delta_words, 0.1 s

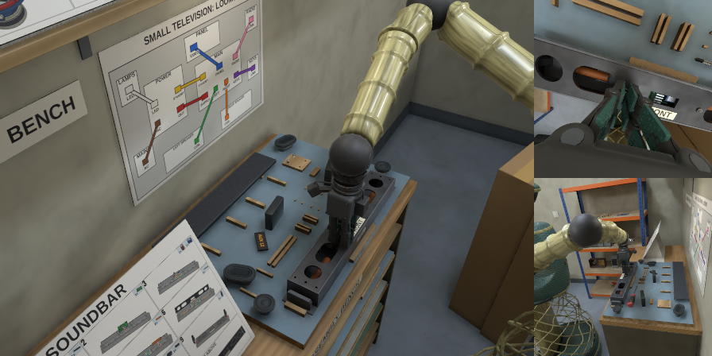R 166 809 797, 0 100 0, 54 0 84, 8. Base. Camera 897, 0 62 78, 100 1 0

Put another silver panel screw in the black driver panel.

R left 4 down 1 near 3 cw 26 close 8 B500500500
